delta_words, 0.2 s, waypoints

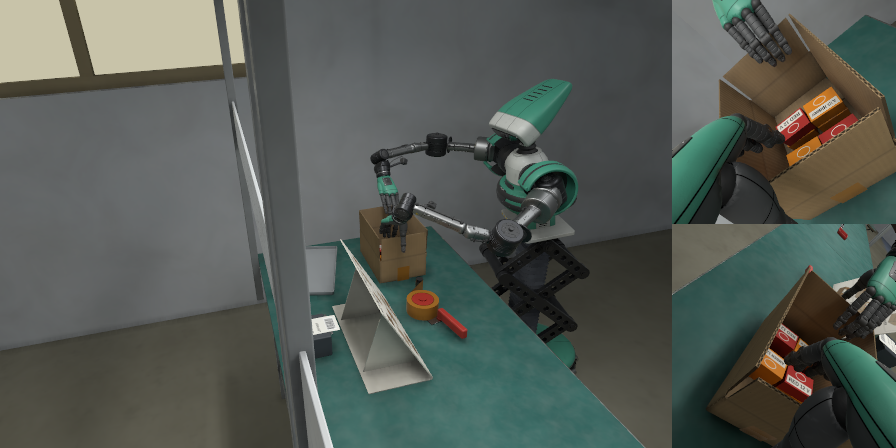R 192 848 1805, 0 100 0, 25 0 -97, 96, tips 15 -12 123, 21 104 125, 4 107 125, -13 107 122, -28 104 102. L 185 852 1533, -1 100 1, 26 1 -97, 96, tips 15 12 123, 21 -101 126, 4 -106 126, -13 -107 122, -28 -104 102. Base. Camera 1021, -2 45 89, 100 5 0

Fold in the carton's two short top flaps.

R right 1 up 1 near 3 cw 1t500500500i500501500m500499500r500500500l500500500 L up 11 tipaway 0t500499500i500497499m500500500r500500500l500500500 B500500499
